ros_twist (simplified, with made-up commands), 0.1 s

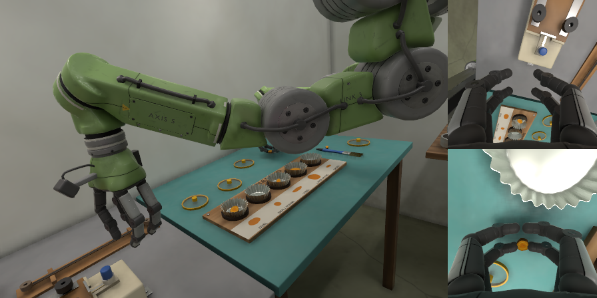R 633 -227 19, 2 -6 -100, -96 -27 0, 2, tips 18 -11 127, 18 8 126, -18 16 129, -18 -16 129. L 342 516 166, 0 0 -100, 96 27 0, 34, tips 19 26 147, 18 -25 147, -18 -25 147, -18 25 146. Base. Camera -82 623 413, 74 -60 -30, -66 -74 -15

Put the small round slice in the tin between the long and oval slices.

right_twist: {linear: {x: -0.060, y: 0.098, z: 0.094}, angular: {x: 0.00, y: 0.00, z: 0.00}}
right_gripper: {position: 0.002}
right_thumb: {thumb_x: 0.000, thumb_y: 0.000, thumb_z: 0.000}
right_index: {index_x: 0.000, index_y: 0.000, index_z: 0.000}
right_middle: {middle_x: 0.000, middle_y: 0.000, middle_z: 0.000}
right_ring: {ring_x: 0.000, ring_y: 0.000, ring_z: 0.000}
left_twist: {linear: {x: 0.000, y: 0.000, z: 0.000}, angular: {x: 0.00, y: 0.00, z: 0.00}}
left_gripper: {position: 0.035}
left_thumb: {thumb_x: 0.000, thumb_y: 0.000, thumb_z: 0.000}
left_index: {index_x: 0.000, index_y: 0.000, index_z: 0.000}
left_middle: {middle_x: 0.000, middle_y: 0.000, middle_z: 0.000}
left_ring: {ring_x: 0.000, ring_y: 0.000, ring_z: 0.000}
cmd_vel: {linear: {x: 0.000, y: 0.000}, angular: {z: 0.00}}
